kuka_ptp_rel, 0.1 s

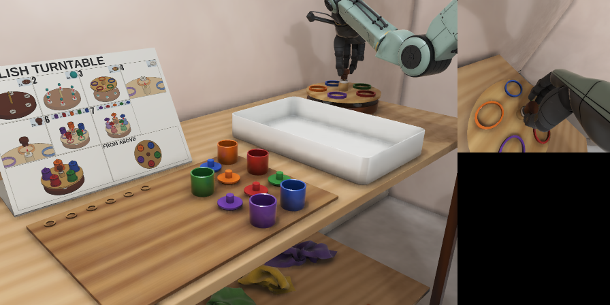R joints 15 35 82 -34 -100 56, 675 -263 933, -3 2 -100, 14 -99 -2, 35, tips 20 29 148, 31 83 150, 8 83 150, -14 49 79. Torso joints 645. Base. Camera -123 1044 1245, 67 -64 -38, -69 -72 -1

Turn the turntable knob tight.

PTP_REL {A1 1.45, A2 -1.57, A3 2.74, A4 4.62, A5 2.99, A6 -8.27}
